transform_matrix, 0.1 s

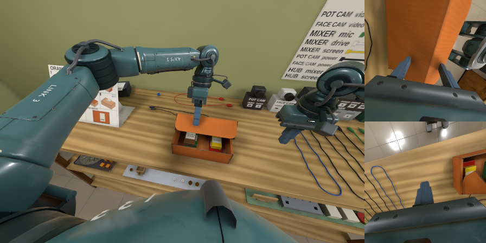R 424 -260 182, -1 0 -100, 0 100 0, 0. L 463 35 188, -30 1 -95, -95 -1 30, 72. Base. Head 12 44. Camera 110 17 506, 70 15 -70, 21 -98 0
right matrix: -1.000 -0.005 -0.007 0.424 -0.005 1.000 0.001 -0.260 0.007 0.001 -1.000 0.182; gripper: 0.000
left matrix: 0.006 -0.954 -0.300 0.463 -1.000 -0.009 0.009 0.035 -0.011 0.300 -0.954 0.188; gripper: 0.072
base: 0.000 0.000 0.000
head: 0.214 0.770

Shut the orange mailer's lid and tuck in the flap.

right matrix: -1.000 -0.005 -0.007 0.423 -0.005 1.000 0.001 -0.260 0.007 0.001 -1.000 0.182
left matrix: 0.008 -0.993 -0.120 0.452 -1.000 -0.009 0.009 0.035 -0.010 0.119 -0.993 0.171; gripper: 0.068
